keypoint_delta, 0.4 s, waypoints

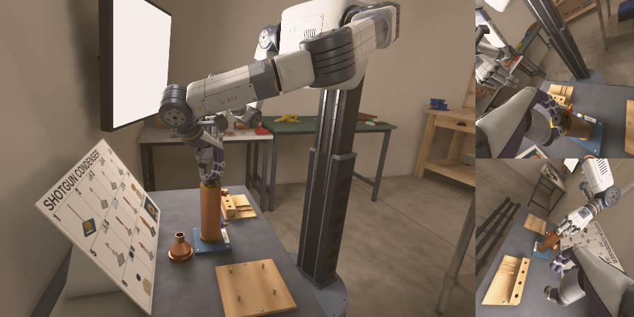R -57 225 866, 0 100 -1, -11 -1 -99, 35, tips 15 21 124, 24 71 125, 7 72 125, -10 40 66, -22 39 60. L -64 266 642, 0 100 0, -48 0 -88, 22, tips 15 -26 124, 25 -62 126, 7 -64 125, -10 -43 56, -22 -42 51. Base. Camera 464, 1 31 95, 100 -3 0

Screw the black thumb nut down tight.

R500500500t500500500i500500500r500500500l500500500 L499500500498500492504500507t500502500i500492500m500494500r500503508l500502505
